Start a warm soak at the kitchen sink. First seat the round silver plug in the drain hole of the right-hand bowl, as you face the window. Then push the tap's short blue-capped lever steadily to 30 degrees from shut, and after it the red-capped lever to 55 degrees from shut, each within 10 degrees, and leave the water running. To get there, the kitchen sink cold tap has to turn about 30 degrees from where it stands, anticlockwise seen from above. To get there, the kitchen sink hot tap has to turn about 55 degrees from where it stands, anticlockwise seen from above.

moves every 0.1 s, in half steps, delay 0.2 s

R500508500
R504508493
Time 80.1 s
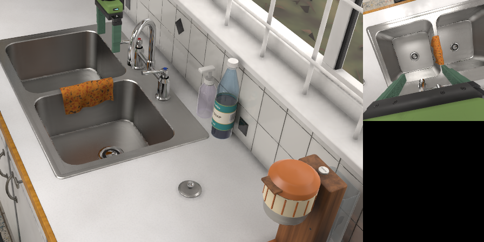C538 R462721632500600500454500589110e440655620

R510508482
R525508459500498500500
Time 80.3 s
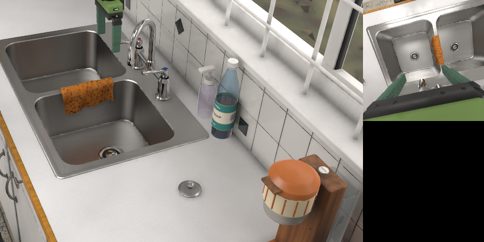C538 R462721632500600500454500589110e440655620

R539508434
R554508409501496501500
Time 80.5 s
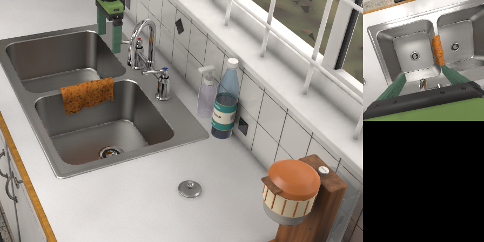C538 R464721630500600500453500589110e442655618

R563508392
R568508384
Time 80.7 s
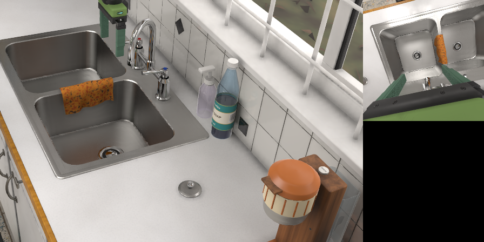C538 R468721623500600500453500588110e445655612

R573508382500498500493
R574508381
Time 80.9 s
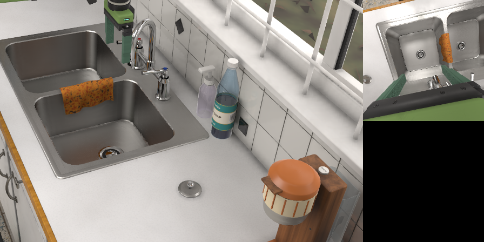C538 R473721614499600501452498588110e451655604

R576508380499498499490
R577508381
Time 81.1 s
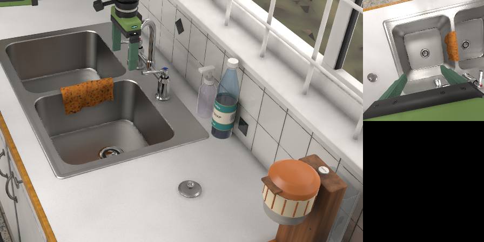C538 R478721606499600501451498587103e453655600

R578508380499500499490
R580508381
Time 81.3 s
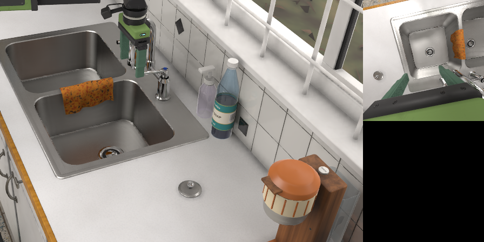C538 R486721594499600501451498587093e462655587

R580508381497502500489
R580508384
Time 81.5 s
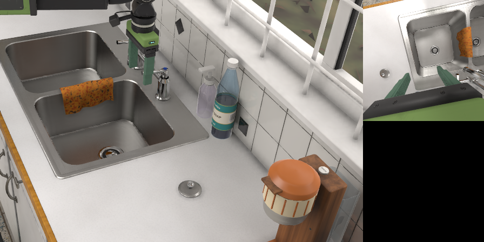C538 R493721584499600502451498587083e469655579

R581508385499502499489
R583508384
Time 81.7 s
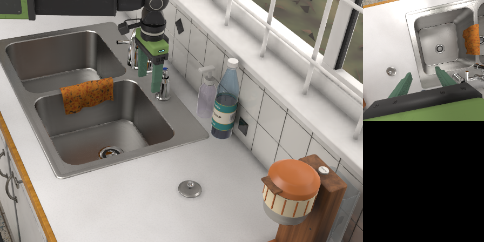C538 R499721574499600501452498587072e475655571

R583508384499502499487
R583508384
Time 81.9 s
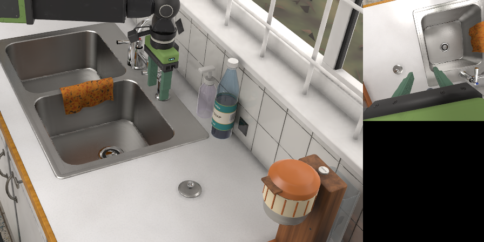C538 R506721565499600501452498588061e482655563

R584508385497502497496
R581508388
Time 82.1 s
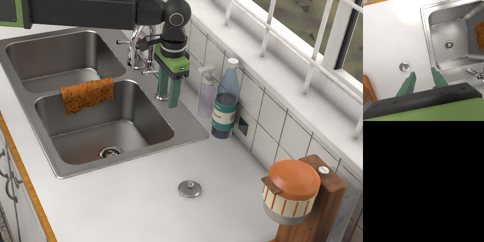C538 R513721555499600501452499588048e489655555

R575508397499502499500
R561508413
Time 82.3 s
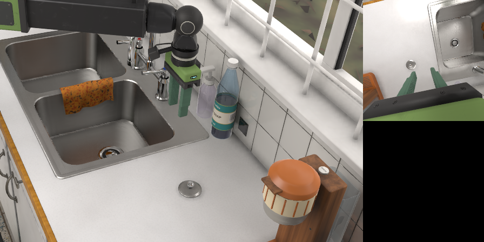C538 R519721548499600501452499588044e492655551

R545508437499502499500
R527508462
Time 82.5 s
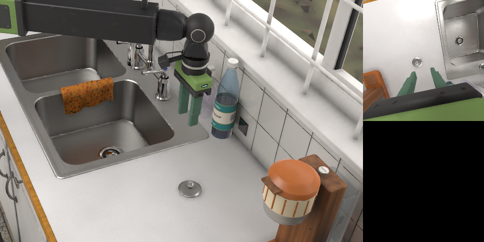C538 R525721539499600501453499588044e499655543

hold
hold
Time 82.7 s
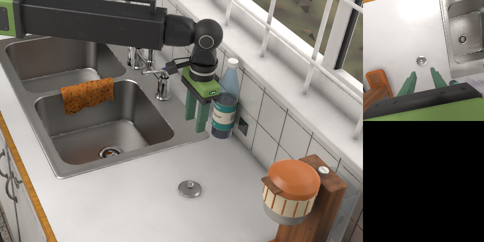C538 R529721533500600500453499589044e504655536

hold
hold
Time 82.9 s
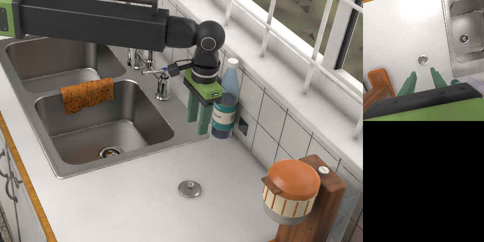C538 R529721533500600500453500589044e505655535

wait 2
R500512500
R500520500e500512500
R500532500e500526500
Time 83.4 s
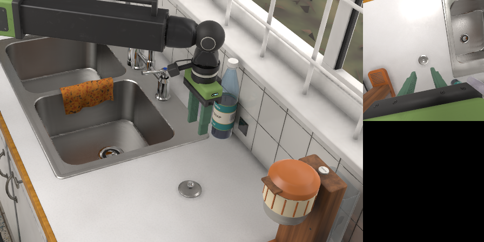C538 R529721533500600500454500589044e504655536

R500548500e501538499
R500562500e501550499
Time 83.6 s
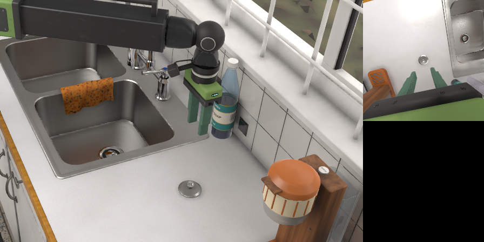C538 R529722533500600500454500589044e504656536

R500574500e500556500
R500580500e501558501
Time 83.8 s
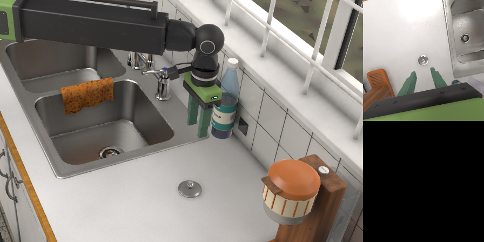C538 R529725533500600500454500589044e504659535

R500580500e501558501
R500578500e501558501
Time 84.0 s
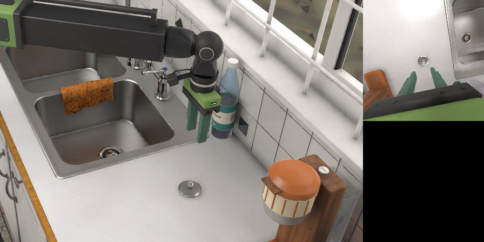C538 R529731533500600500454500589044e504666535

R500580500e503558500
R500578500e503558500
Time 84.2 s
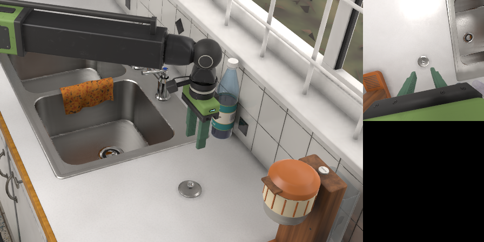C538 R529736533500600500454500589044e504671535

R500580500e503558500
R500578500e503558500
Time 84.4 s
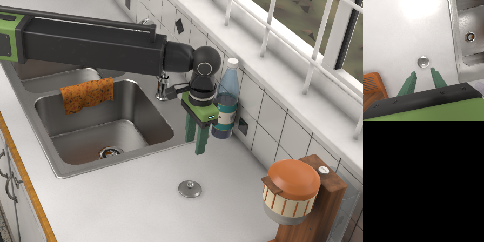C538 R529741533500600500454500589044e504676535

R500580500e503558500
R501578501e503558500
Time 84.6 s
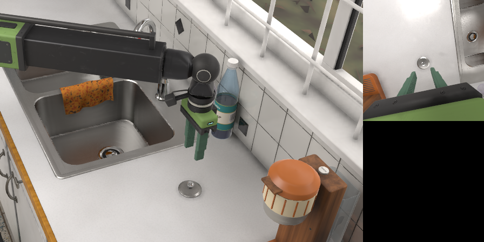C538 R529744533500600500454500589044e504678535

R501578501e503558500
R500578500e503558500
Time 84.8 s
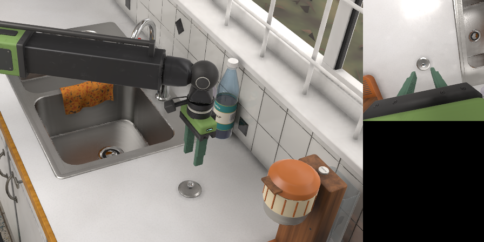C538 R529749533500600500454500589044e504683535

R500578500e500558500
R500570500e500558500
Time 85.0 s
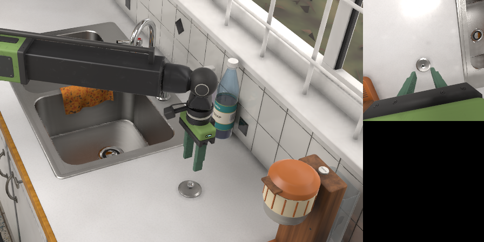C538 R530756533500600500454500589044e504691536

R500560500e501552499
R500542500e501536499
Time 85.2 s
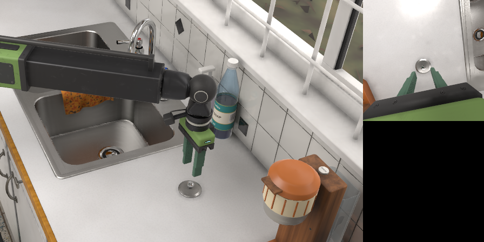C538 R529761533500600500454500589044e504696536

R500524500
hold
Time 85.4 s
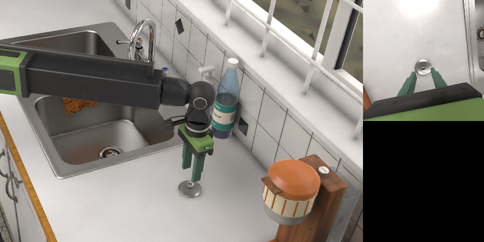C538 R529764533500600500454500589044e504698535

hold
hold
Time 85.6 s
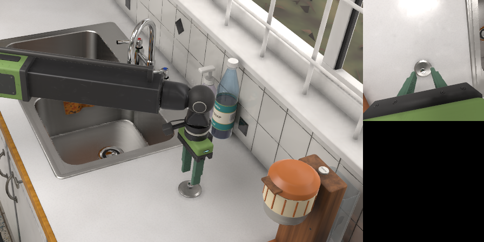C538 R529766533500600500454500589044e504700535

R500518500e500510500
R500534500e500526500
R500550500e500542500
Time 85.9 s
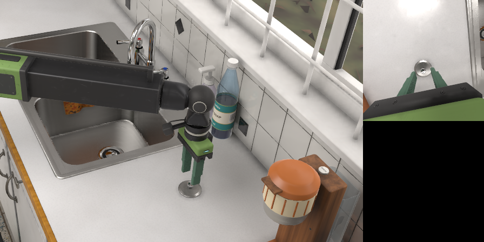C538 R529766533500600500454500589044e504700535

R500558500e500550500
R500554500e500546500
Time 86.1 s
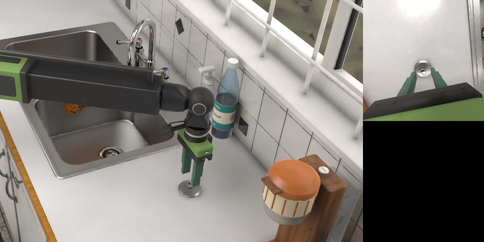C538 R529769533500600500454500589044e504703535

R500538500
hold
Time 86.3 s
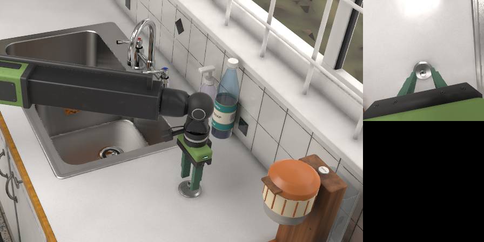C538 R529774533500600500454500589044e504708535

hold
hold
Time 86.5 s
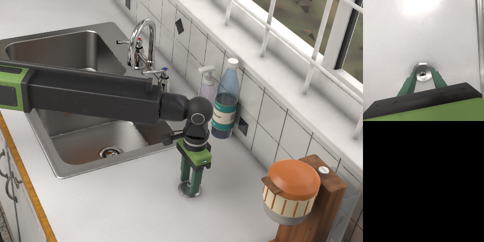C538 R529775533500600500454500589044e504709535

R500508500500500500460
R500508500500500500460
